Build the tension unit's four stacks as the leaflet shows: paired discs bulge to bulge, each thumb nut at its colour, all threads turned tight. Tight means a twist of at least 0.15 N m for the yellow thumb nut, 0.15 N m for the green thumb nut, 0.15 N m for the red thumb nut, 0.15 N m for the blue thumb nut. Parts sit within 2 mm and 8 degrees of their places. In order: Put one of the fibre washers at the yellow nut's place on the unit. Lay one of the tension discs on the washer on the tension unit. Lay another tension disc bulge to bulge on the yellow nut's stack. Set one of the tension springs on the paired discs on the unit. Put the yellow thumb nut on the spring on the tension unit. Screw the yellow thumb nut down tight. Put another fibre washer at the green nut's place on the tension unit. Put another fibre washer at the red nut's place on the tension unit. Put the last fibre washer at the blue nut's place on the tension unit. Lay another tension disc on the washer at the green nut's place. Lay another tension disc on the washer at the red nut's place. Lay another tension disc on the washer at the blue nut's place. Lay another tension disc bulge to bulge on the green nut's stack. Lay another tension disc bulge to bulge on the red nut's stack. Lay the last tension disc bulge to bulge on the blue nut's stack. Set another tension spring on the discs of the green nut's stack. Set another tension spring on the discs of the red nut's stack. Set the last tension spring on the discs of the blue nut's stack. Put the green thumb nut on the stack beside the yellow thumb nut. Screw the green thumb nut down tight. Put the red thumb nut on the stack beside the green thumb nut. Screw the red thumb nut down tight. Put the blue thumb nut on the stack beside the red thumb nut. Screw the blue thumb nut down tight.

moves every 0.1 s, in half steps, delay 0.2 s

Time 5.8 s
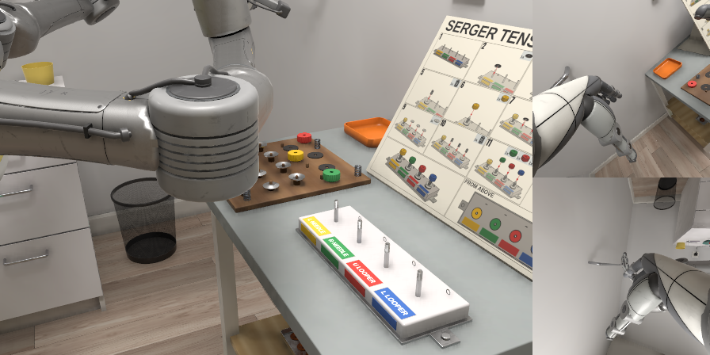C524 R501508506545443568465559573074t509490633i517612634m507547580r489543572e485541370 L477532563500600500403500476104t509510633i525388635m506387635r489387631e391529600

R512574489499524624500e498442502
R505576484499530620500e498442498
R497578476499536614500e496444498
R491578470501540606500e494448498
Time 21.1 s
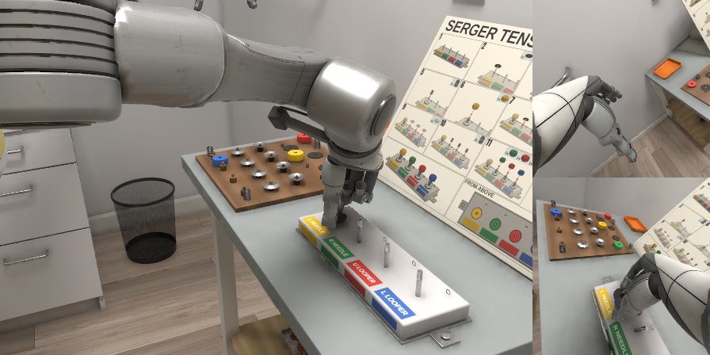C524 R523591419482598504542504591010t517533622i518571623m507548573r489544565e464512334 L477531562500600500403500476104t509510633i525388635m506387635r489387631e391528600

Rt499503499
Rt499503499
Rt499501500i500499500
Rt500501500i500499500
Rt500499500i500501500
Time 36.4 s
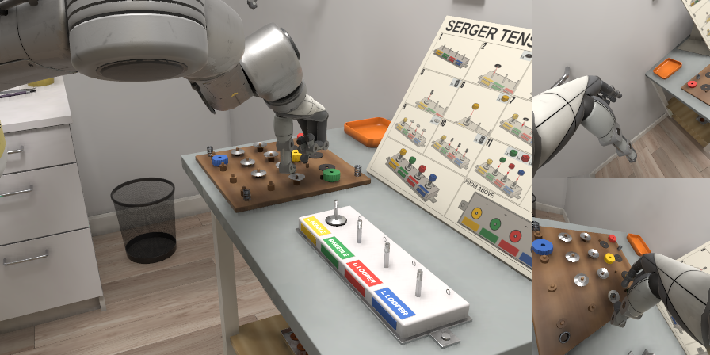C524 R512588458500600500552500585019t516526622i517576624m507547580r489544571e476509354 L477532563500600500403500476104t509510633i525388635m506387635r489387631e390528600

hold
R498500498
R498508498500502500500
R498514496
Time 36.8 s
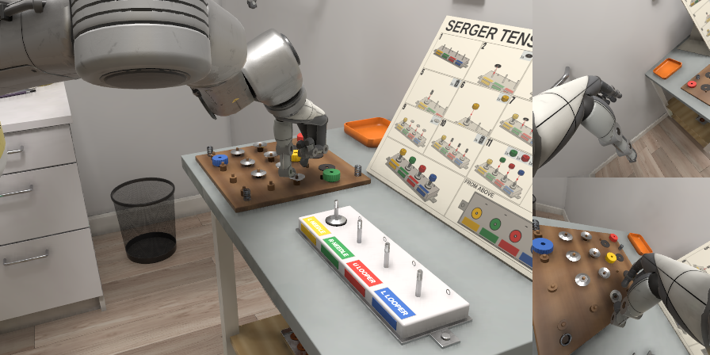C524 R512589459500600500552500585019t516526622i517576624m507547580r489544571e477511355 L477531562500600500403500476104t509510633i525388635m506387635r489387631e390528600

R498516496
R498512498
hold
R498502498
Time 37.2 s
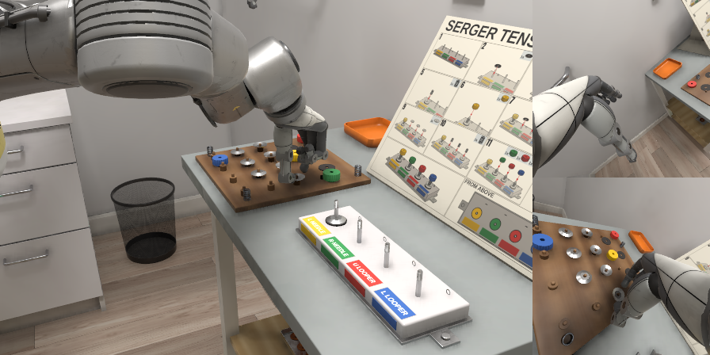C524 R512592458500600500553500585019t516526622i517576624m507547580r489544571e477513354 L477531562500600500403500476104t509510633i525388635m506387635r489387631e390528600

hold
hold
Rt500502500i500498500
Rt501505500i501495500
Rt501505500
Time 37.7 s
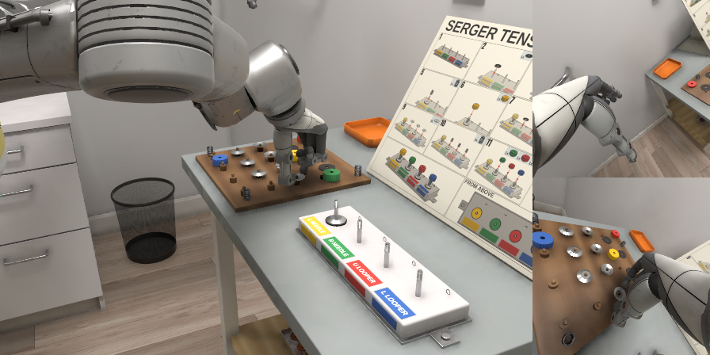C524 R511593458500600500553500585019t516526622i517576624m507547580r489544571e477514354 L477531562500600500403500476104t509510633i525388635m506387635r489387631e390528600

Rt501505500i501495500
Rt501505500i500495500
Rt501505500i499500500
Rt500502499i500498499
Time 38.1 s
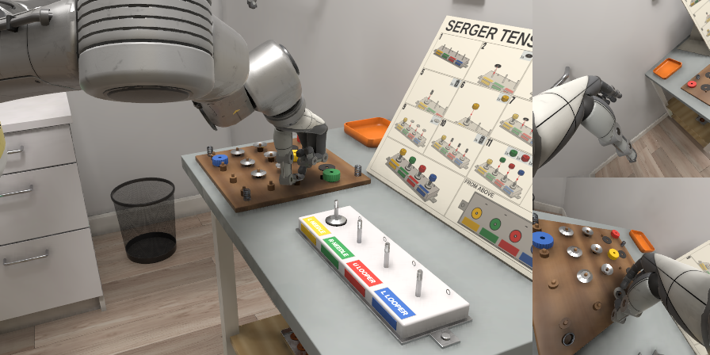C524 R511593458500600500553500585012t516531622i518571624m507547580r489544571e477514354 L477531562500600500403500476104t509510633i525388635m506387635r489387631e390528600

Rt500504498i501495497m500500497r500500497
Rt500503499i501494498
Rt500504499i501495499m500500496r500500497
Rt500504499m500500497r500500497
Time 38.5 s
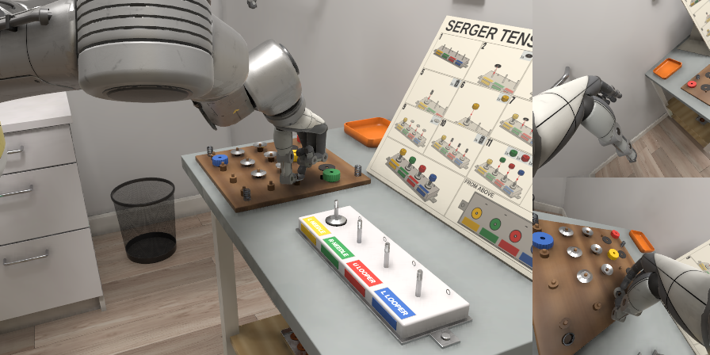C524 R511592458500600500553500585009t517533622i518570623m507547579r489544571e477513354 L477531562500600500403500476104t509510633i525388635m506387635r489387631e390528600

Rt500504499m500500497r500500497
Rt500504499m500500497r500500497
R498500498
R498494498t500504499m500500497r500501497
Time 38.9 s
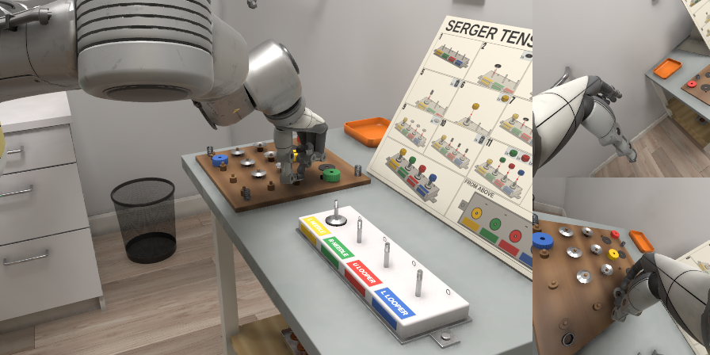C524 R511592458500600500553500585008t517534622i518568623m507547574r489544566e477513354 L477531562500600500403500476104t509510633i525388635m506387635r489387631e390528600

R498486498
R498478498
R500472494t500504499i500496499m500501498r500501499
R505466480
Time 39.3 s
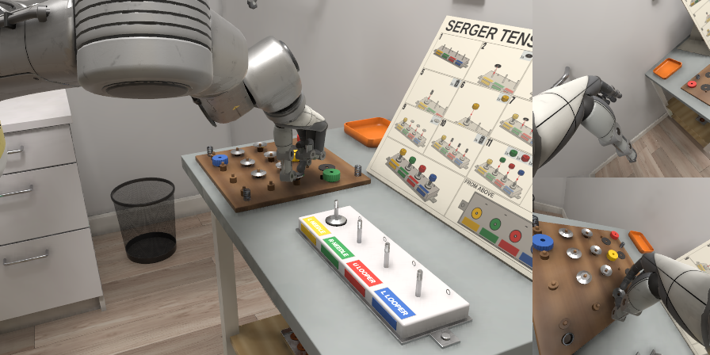C524 R511591458500600500553500585007t517534622i518568623m507547571r489545563e477513354 L477532562500600500403500476104t509510633i525388635m506387635r489387631e390528600

R510462462
R517460437498498500500e468460463
R520462415e458460452
R527466397500498500500e451468442
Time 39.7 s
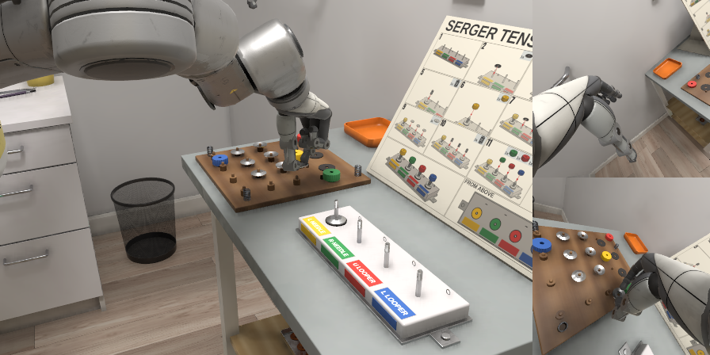C524 R513584453500600500553500585008t517534622i518568624m507548569r489545562e474508351 L477532562500600500403500476104t509510633i525388635m506387635r489387631e390528600

R531474391500496500500e449478438
R529484395e458488450
R526492409
R521500429498498500500
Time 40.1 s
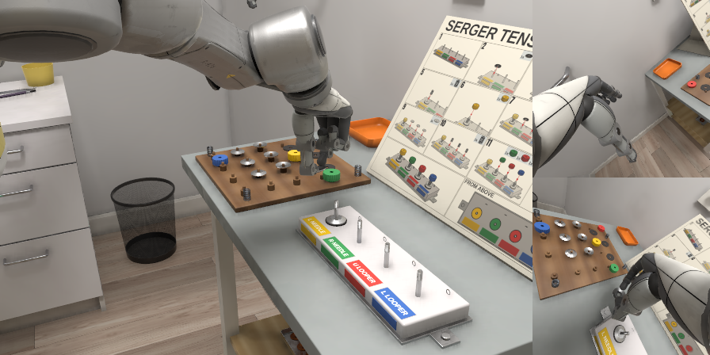C524 R519578432500600500551500586008t517534622i518568624m507548569r489545562e464501339 L477531562500600500403500476104t509510633i525388635m506387635r489387631e390528600

R514508445
R507512470
R501516488
R500512498
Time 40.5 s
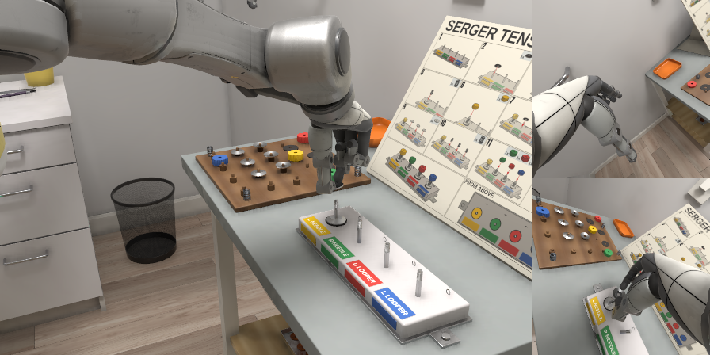C524 R523579419500600500550500587008t517534622i518568624m507548569r489545562e458502332 L477531562500600500403500476104t509510633i525388635m506387635r489387631e390528600

hold
hold
hold
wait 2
R496498502
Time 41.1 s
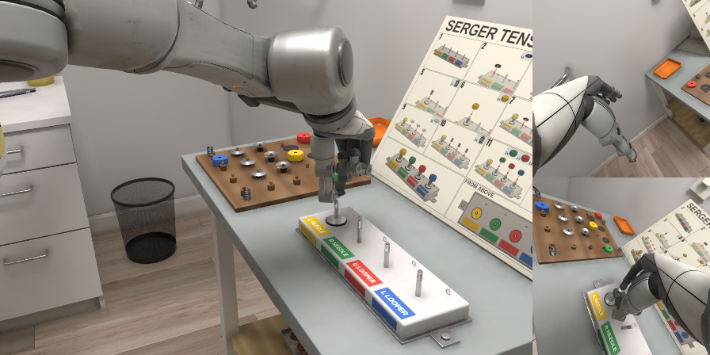C524 R523581418500600499550501587008t517534622i518568624m507548569r489545562e458503331 L477531562500600500403500476104t509510633i525388635m506387635r489387631e390528600

hold
hold
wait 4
R500500498506498500500
R502502498512498497500
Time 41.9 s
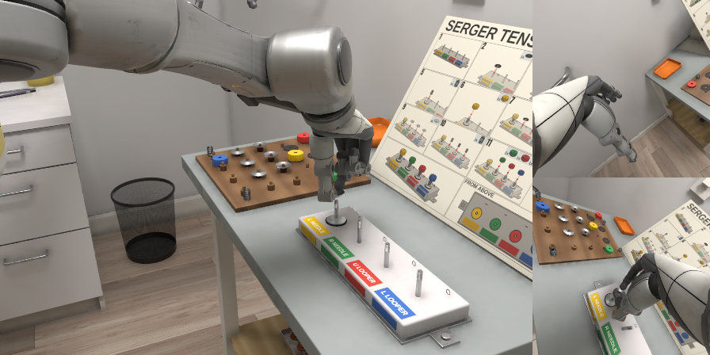C524 R523581418500600499550501587008t517534622i518568624m507548569r489545562e458503331 L477531562500600500403500476104t509510633i525388635m506387635r489387631e390528600

R502504498
R498506498
R498506498
R498506500
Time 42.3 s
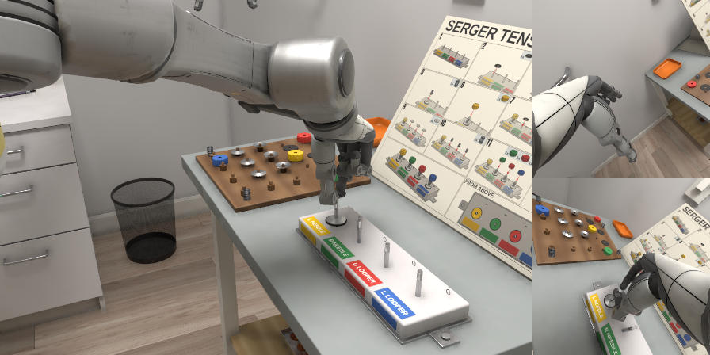C524 R524582418501600504549495587008t517534622i518568624m507548569r489545562e457504330 L477531562500600500403500476104t509510633i525388635m506387635r489387631e390528600

R498506500
R498508500
R496508500
R496510500
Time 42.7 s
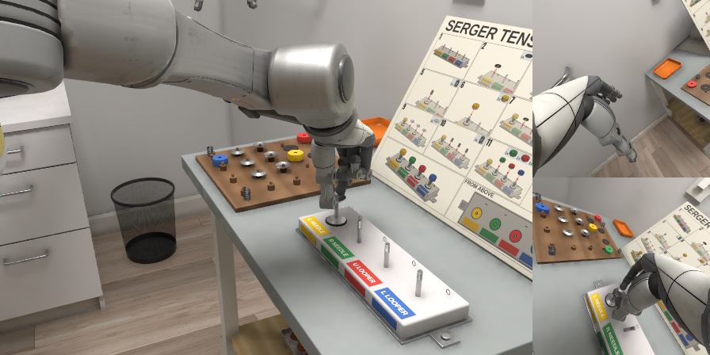C524 R524583418501600504549495587008t517534622i518568624m507548569r489545562e458505330 L477531562500600500403500476104t509510633i525388635m506387635r489387631e390528600

R496510500
R498510500
R498508500
R498506500
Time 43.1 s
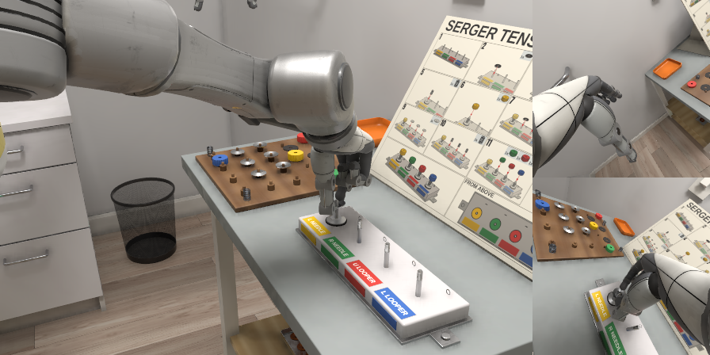C524 R523585418501600504549496587008t517534622i518568624m507548569r489545562e458506330 L477531562500600500403500476104t509510633i525388635m506387635r489387631e390528600

R500506500e506498508
R500506500
R498508500
R498512498
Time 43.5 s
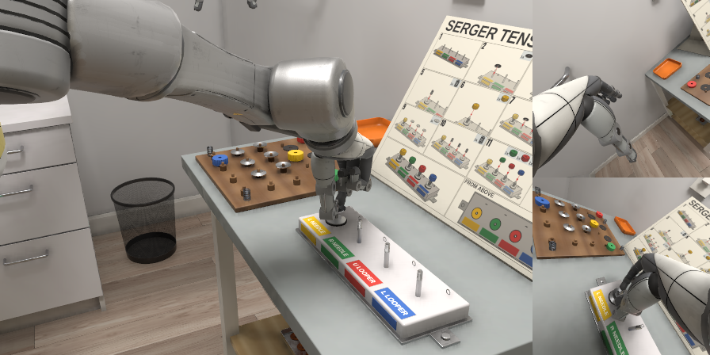C524 R524587418501600504549495587008t517534622i518568624m507548569r489545562e459506330 L477531562500600500403500476104t509510633i525388635m506387635r489387631e390528600

hold
R498502500
hold
hold
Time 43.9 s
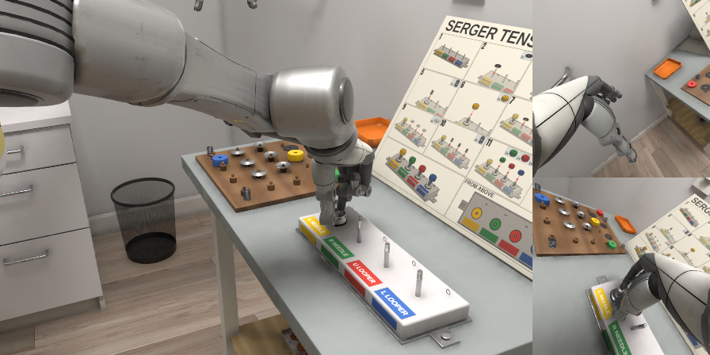C524 R524589418501600504549496587008t517534622i518568624m507548569r489545562e459507331 L477531562500600500403500476104t509510633i525388635m506387635r489387631e391528600

hold
Rt500504499
Rt500501500i500499499m500499503r500500502
Rt499496500i499504499m500499507r500499506
Rt499492500i499507500m500498509r500499506
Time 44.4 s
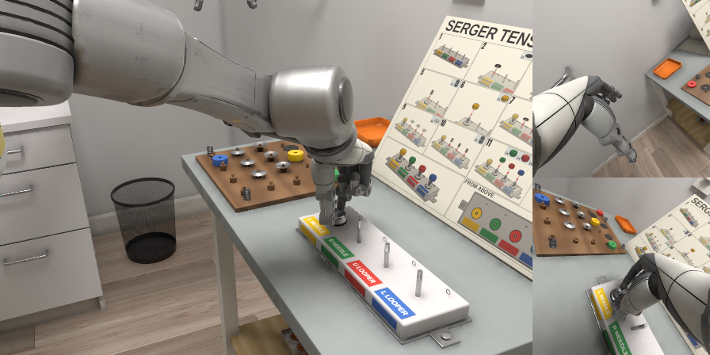C524 R524589418501600504549496587008t517534622i518568624m507548569r489545562e459507331 L477531562500600500403500476104t509510633i525388635m506387635r489387631e391528600

Rt499492500i499508500m500500508r500499506
Ri499504500r500499504
Rr500499503
hold
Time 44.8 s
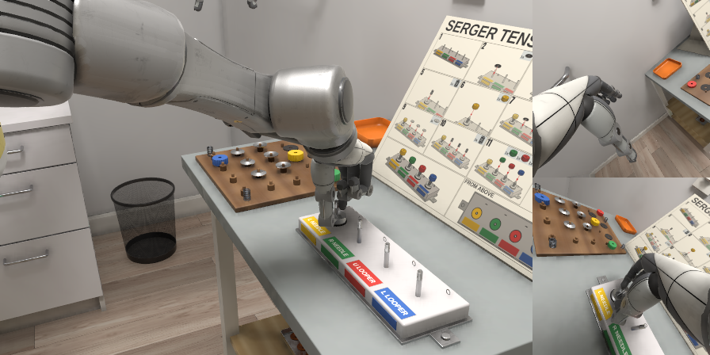C524 R524589418501600504549496587017t516528622i517574623m507546579r489544568e459507331 L477531562500600500403500476104t509510633i525388635m506387635r489387631e391528600

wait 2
R498494498
R498480498
R498462500
R496448502500502500500
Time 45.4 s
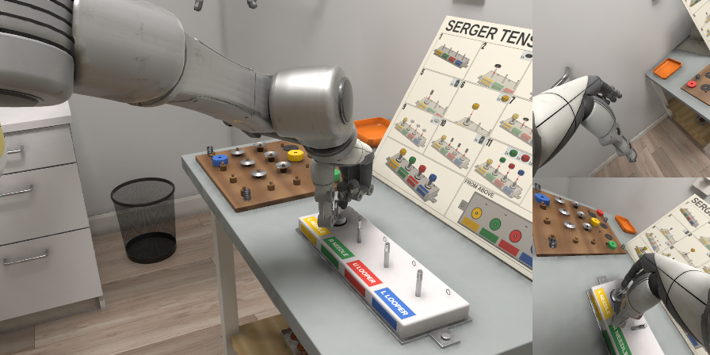C524 R524589418501600504549496587020t516526622i517576623m507547580r489543571e459507331 L477531562500600500403500476104t509510633i525388635m506387635r489387631e390528600

R490446506500506500500
R467458523498512500500
R442478545498520502500
R417498564498528502500
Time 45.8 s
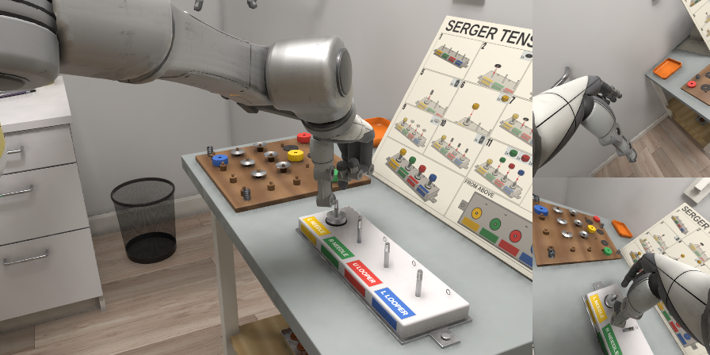C524 R523581419501600505550495587020t516526622i517576623m507547580r489543571e457503330 L477531562500600500403500476104t509510633i525388635m506387635r489387631e390528600

R405514574498532502500
R403526576498532502500
R411532572498530502500e554532548
R427532559500526502500e550524552
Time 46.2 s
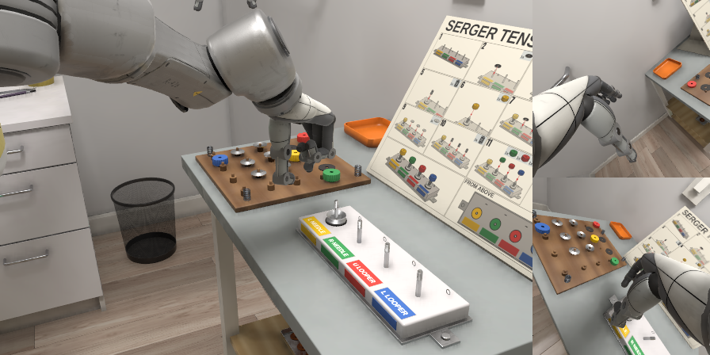C524 R508579430501600502565498576020t516526622i517576623m507547580r489543571e458504331 L477531562500600500403500476104t509510633i525388635m506387635r489387631e391528600

R440530547500522502500e546524550
R461528528500514502500
R479522513500508500500
R492516502
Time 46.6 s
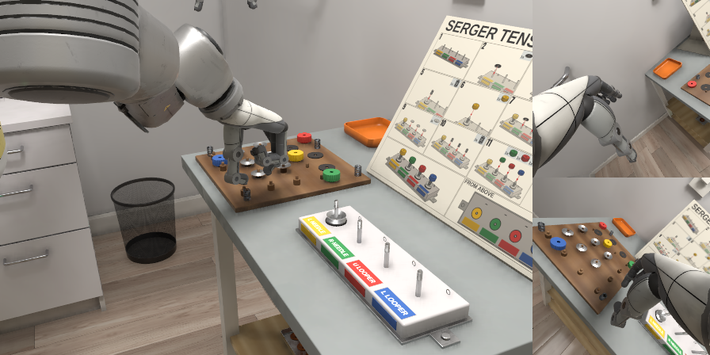C524 R493585443500600501578499562020t516526622i517576623m507547580r489543571e468510340 L477532562500600500403500476104t509510633i525388635m506387635r489387631e391528600

R496506500
hold
hold
hold
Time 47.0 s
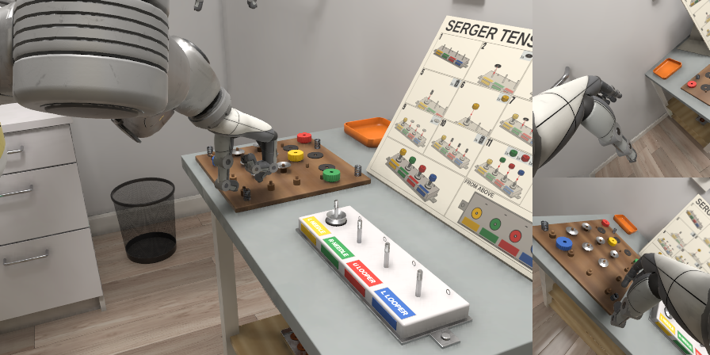C524 R491589445500600501580499559020t516526622i517576623m507547580r489543571e471513343 L477531562500600500403500476104t509510633i525388635m506387635r489387631e391528600

hold
hold
R500500498
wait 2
R498498498
hold
R498500498t500501500i500499500
R498510498t501505500i501496500
R498520498498500500500
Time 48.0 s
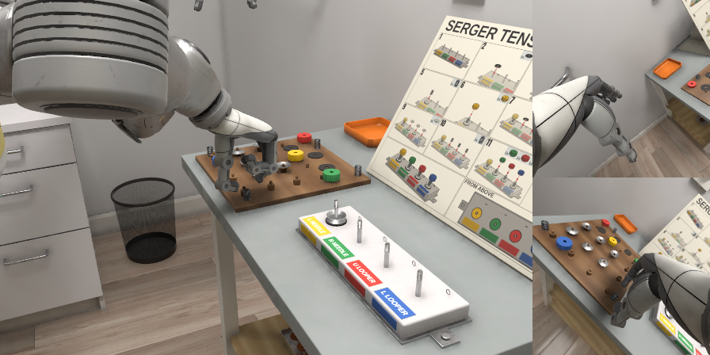C524 R491589445500600501580499560020t516526622i517576623m507547580r489543571e471513343 L477531562500600500403500476104t509510633i525388635m506387635r489387631e391528600

R500522498t500501500i500500501
R500516498t500505499i500495499m500500499r500500499
R498510498t500501500i500499500m499500500r500501500
Rt500503500i500497499
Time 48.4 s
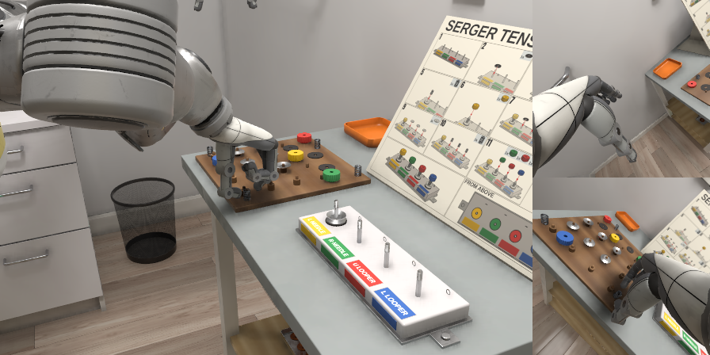C524 R491593445500600500580500560015t516529622i518573624m507547580r489543571e472515343 L477532562500600500403500476104t509510633i525388635m506387635r489387631e391528600

R498500500t500499501i500500501r500500501
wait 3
Rt500502500i500498500
R498498500t501505500i500494500
Rt501505500
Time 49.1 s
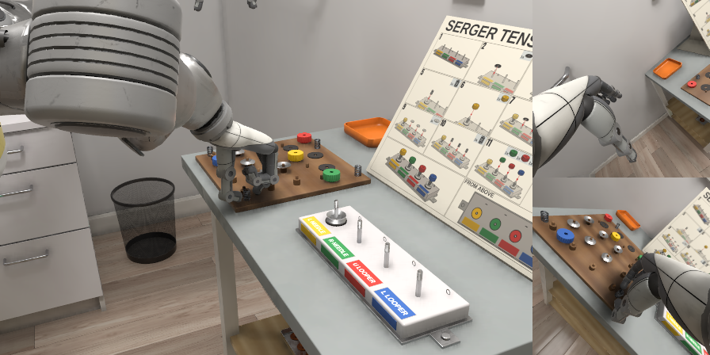C524 R491594445500600500580500560012t516531622i518571624m506547580r489544572e472517344 L477531562500600500403500476104t509510633i525388635m506387635r489387631e391528600

Rt501505500i501494500
Rt501505500i501494500
Rt501505500i501494499
Rt500501500i500498499
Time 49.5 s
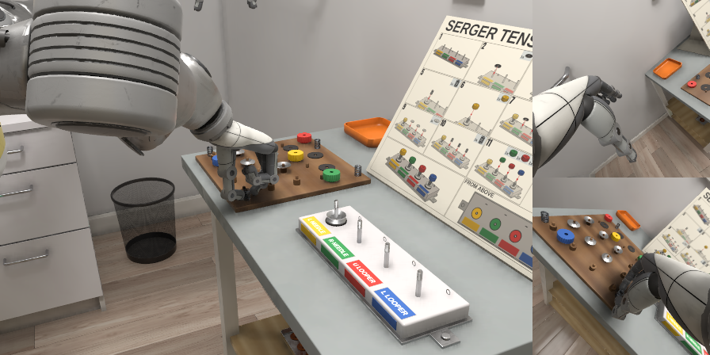C524 R491594445500600500580500560003t517537623i519565625m506547580r489543572e472517344 L477531562500600500403500476104t509510633i525388635m506387635r489387631e391528600

R498500498t500503499i500496498m501500499r500500499
Rt501505498i501494497m501500496r500500497
hold
R498498498t501506498m500500497r500500497
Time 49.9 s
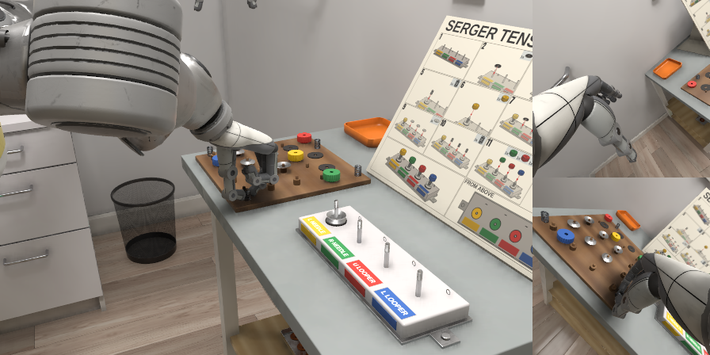C524 R491594445500600500580500560001t518538623i519563624m507547579r489544571e472517344 L477531562500600500403500476104t509510633i525388635m506387635r489387631e391528600

R498490500t500506498m500500497r500500497
R498482500t500506498m500500497r500500497
R498476498t500505498m500500497r500500497
R500472496t500505498m500500497r500500497
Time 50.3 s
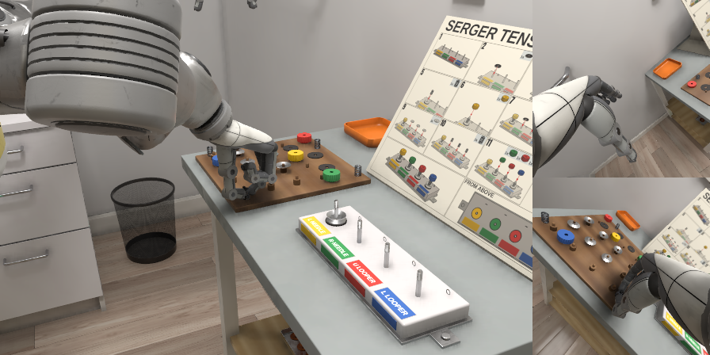C524 R491593445500600500580500560000t518539622i519562624m507547575r489544567e472517344 L477531562500600500403500476104t509510633i525388635m506387635r489387631e391528600

R511462487
R527454477m500501498r500501498
R548454460500502502500e464456466
R568456443
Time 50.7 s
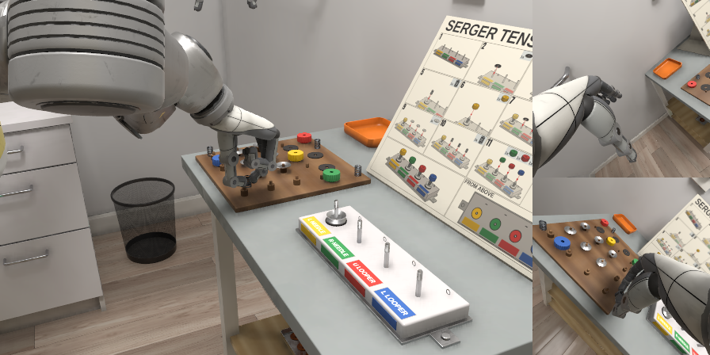C524 R492586443500600500580500560000t518539622i519562624m507547571r489544564e470512342 L477532562500600500403500476104t509510633i525388635m506387635r489387631e391528600

R583462428500502500500t500505499m500500499r500501499
R591470422
R587482426
R577490437500502498500
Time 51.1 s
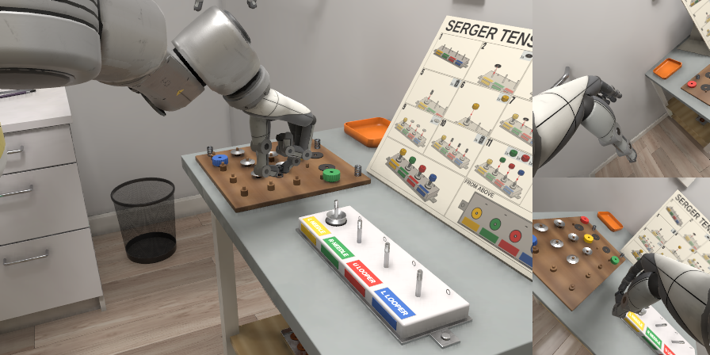C524 R506578432499600500581501559000t518539622i519562624m507548570r489545562e462505335 L477531562500600500403500476104t509510633i525388635m506387635r489387631e391528600

R560500451e494498494
R542508462
R523514479
R506518490
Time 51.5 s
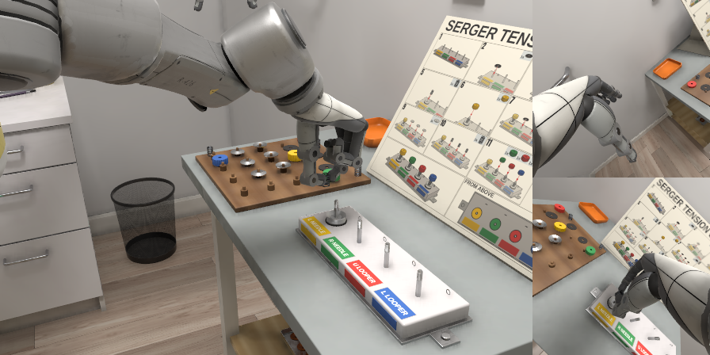C524 R521577420499600500581500558000t518539622i519562624m507548569r489545562e457504330 L477531562500600500403500476104t509510633i525388635m506387635r489387631e391528600

R500512498
R498504500
hold
hold
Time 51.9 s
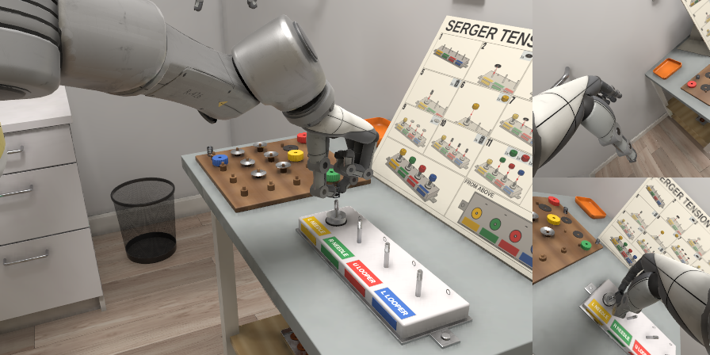C524 R523580418500600500581500558000t518539622i519562624m507548569r489545562e457505330 L477531562500600500403500476104t509510633i525388635m506387635r489387631e391528600

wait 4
R498498500
hold
hold
R500500502
R500502502
R500504502
R500504500
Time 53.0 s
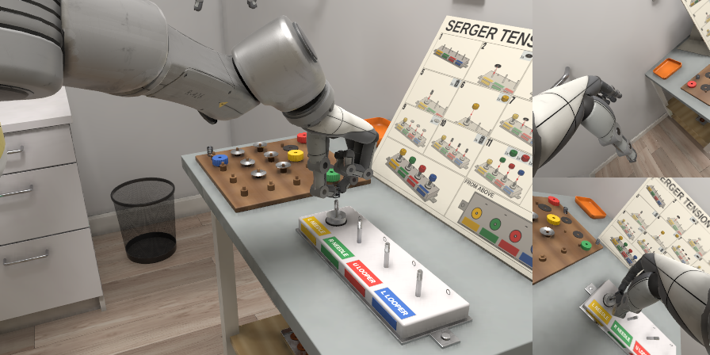C524 R524581418500600500581500558000t518539622i519562624m507548569r489545562e458505330 L477531562500600500403500476104t509510633i525388635m506387635r489387631e391528600

R498504500
R498506500
R498510500
R498516498
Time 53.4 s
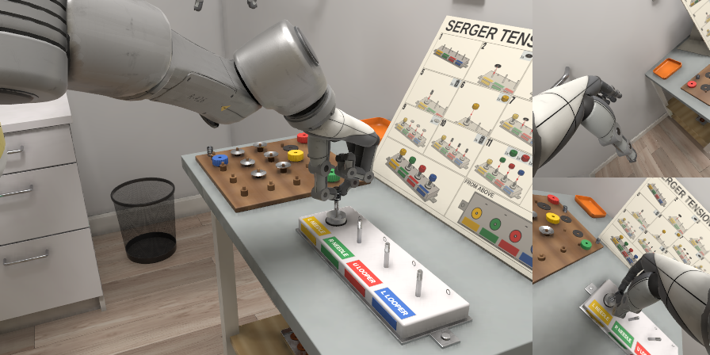C524 R524582418500600500581500558000t518539622i519562624m507548569r489545562e458506330 L477531562500600500403500476104t509510633i525388635m506387635r489387631e391528600

R498520498
R498522500
R498520500
R498516498
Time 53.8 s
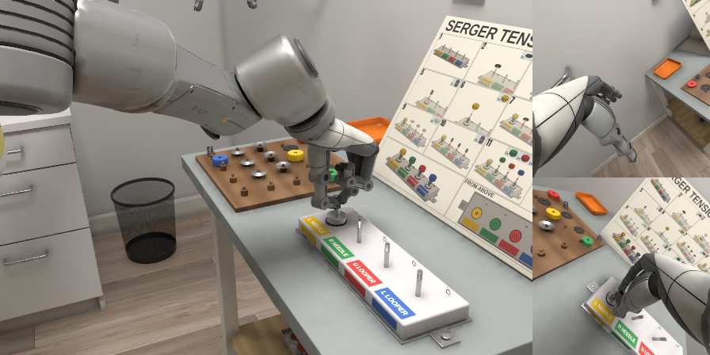C524 R524585418500600500581500558000t518539622i519562624m507548569r489545562e459508330 L477531562500600500403500476104t509510633i525388635m506387635r489387631e391528600

R498508498
hold
hold
Ri500496499
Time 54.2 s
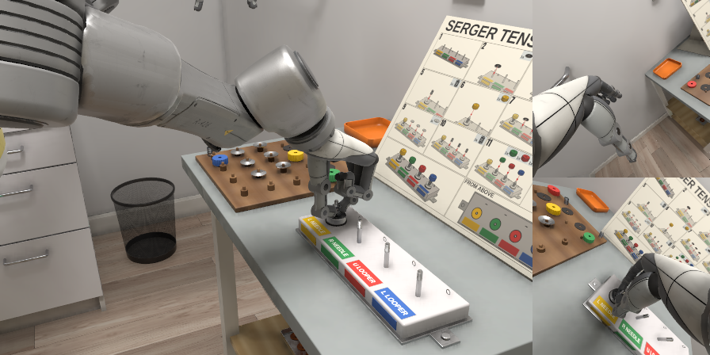C524 R524588418500600500581500558000t518539622i519562624m507548569r489545562e460510330 L477531562500600500403500476104t509510633i525388635m506387635r489387631e391528600

Rt500501500i500499500
Rt500499500i500501500
hold
Rt500499500
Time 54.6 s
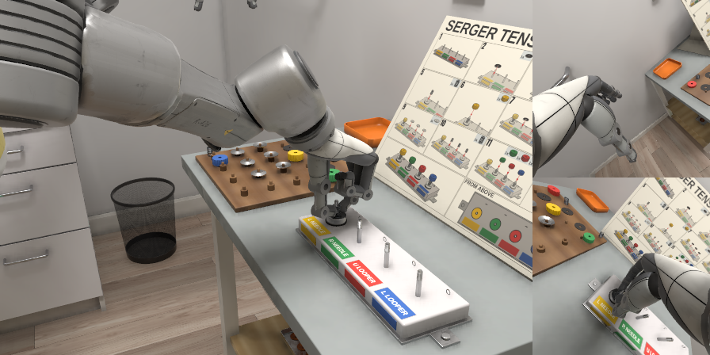C524 R524588418500600500581500558001t518538623i519563625m507548569r489545562e460510330 L477531562500600500403500476104t509510633i525388635m506387635r489387631e391528600

Rt500499500i500501500
Rt500497500i500503500
Rt499494499i499507499m500499503r500499503
Rm500499506r500499505
Ri499503500m500500507r500499506
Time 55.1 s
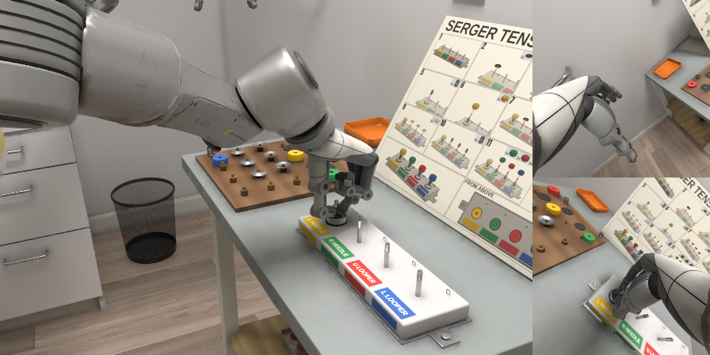C524 R524588418500600500581500558003t517537623i519564624m507548569r489545562e460510330 L477531562500600500403500476104t509510633i525388635m506387635r489387631e391528600

Rt500499500m500500506r500499505
Rm499500504r500499504
R498494500m499500503
R498482500m500500502
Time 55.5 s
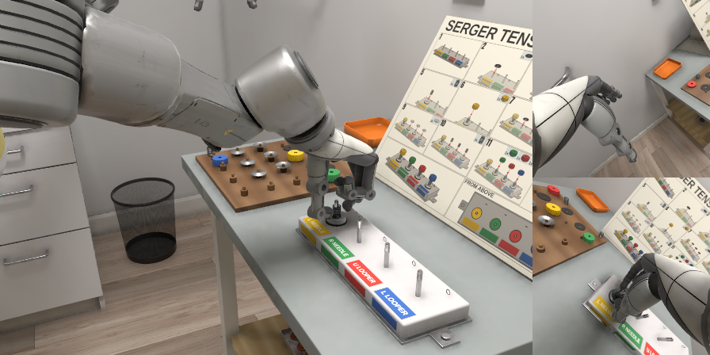C524 R524588418500600500581500558012t517531622i518571624m507547577r489544568e460510330 L477531562500600500403500476104t509510633i525388635m506387635r489387631e391528600

R498468500r500500501
R498454500
R498448500e492468504
R498450500
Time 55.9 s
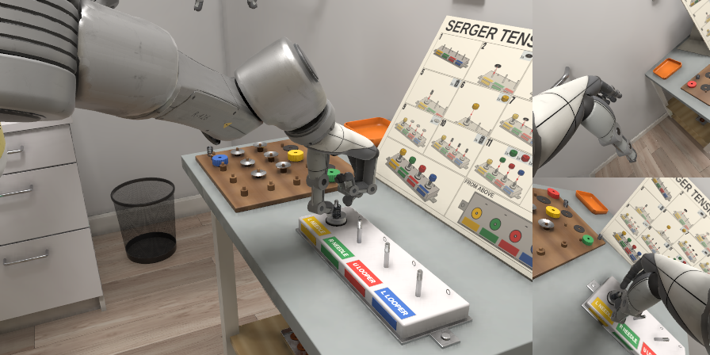C524 R524585418500600500581500558011t517531622i518571624m507547580r489543571e459508330 L477531562500600500403500476104t509510633i525388635m506387635r489387631e391528600

R498458498
R498474498
hold
hold
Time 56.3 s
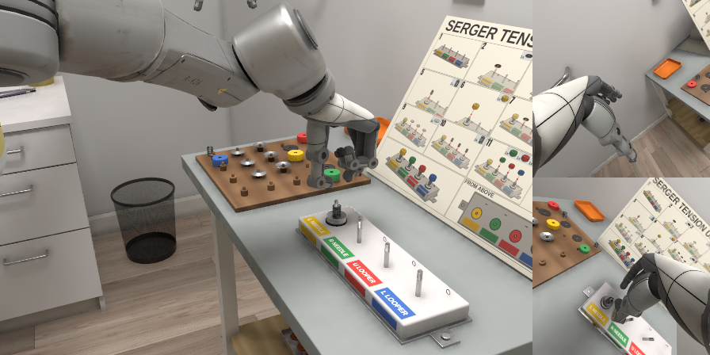C524 R524576418500600500581500558011t517531622i518571624m507547580r489543571e457503330 L477531562500600500403500476104t509510633i525388635m506387635r489387631e390528600

hold
Rt500499501i500502501m500500501
Rt498493507i499511508m499501512
Rt495478512i502525512m498512534
Rt494466510i506534509m497543550
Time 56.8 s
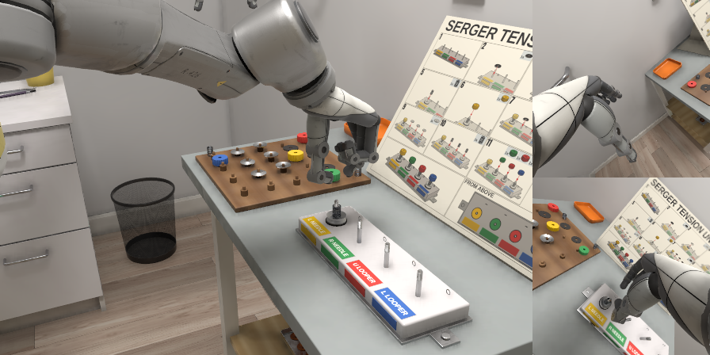C524 R524575418500600500581500558013t516530623i518572625m507547581r489543571e457502330 L477531562500600500403500476104t509510633i525388635m506387635r489387631e391528600

Rt495469504i504527502m499556540
Ri506512499m502549518
Rt499491498i504505499m503528502
hold
